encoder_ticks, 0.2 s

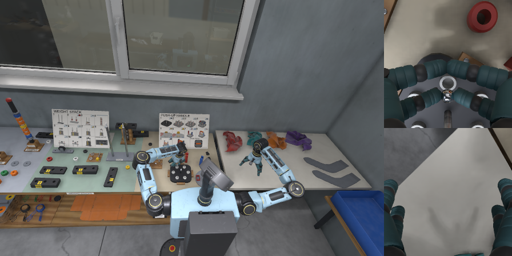R joints -22 99 43 113 -73 106 161, 378 -382 207, -1 0 -100, 65 76 -1, 112, tips 19 -66 131, 19 66 131, -19 66 131, -19 -66 131. L joints 99 27 -107 90 -96 77 3, 545 118 39, 21 12 -97, 50 -87 0, 0, tips 19 5 109, 19 -8 109, -19 -14 109, -19 14 109. Torso joints 538. Base. Camera -457 186 1236, 76 -12 -64, -7 -99 10
1803,3177,2539,3334,1214,3255,3875,112,19,-66,131,19,66,131,-19,66,131,-19,-66,131,3175,2356,826,3067,955,2926,2086,0,19,5,109,19,-8,109,-19,-14,109,-19,14,109,538,0,0,2048

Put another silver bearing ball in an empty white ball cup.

1803,3177,2538,3333,1214,3255,3875,112,19,-66,131,19,66,131,-19,66,131,-19,-66,131,3165,2353,822,3058,948,2917,2084,0,19,4,109,19,-6,108,-19,-12,108,-19,12,108,538,0,0,2048
